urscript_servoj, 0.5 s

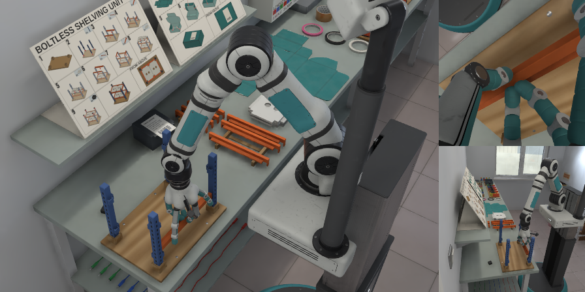R joints -29 31 127 5 27 24, 393 195 112, -9 0 -100, 100 0 -9, 7, tips 0 -12 146, 90 -29 145, 6 9 145, -6 10 145, -89 -29 145. Torso joints 824. Base. Camera -269 981 1417, 40 -59 -70, -82 -57 1
servoj([-0.4991, 0.5420, 2.2153, 0.0948, 0.4630, 0.4159])
rq_move(244)
set_thumb([0.000, -0.012, 0.146])
set_index([0.090, -0.029, 0.145])
set_middle([0.006, 0.009, 0.145])
set_ring([-0.006, 0.010, 0.145])
set_little([-0.089, -0.029, 0.145])
set_torso([0.824])
set_base([0.000, 0.000, 0.0000])

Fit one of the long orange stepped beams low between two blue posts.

servoj([-0.4999, 0.5685, 2.2098, 0.0993, 0.4422, 0.4112])
rq_move(236)
set_thumb([0.000, 0.016, 0.126])
set_index([0.089, -0.029, 0.145])
set_middle([0.000, -0.015, 0.128])
set_ring([-0.002, -0.011, 0.132])
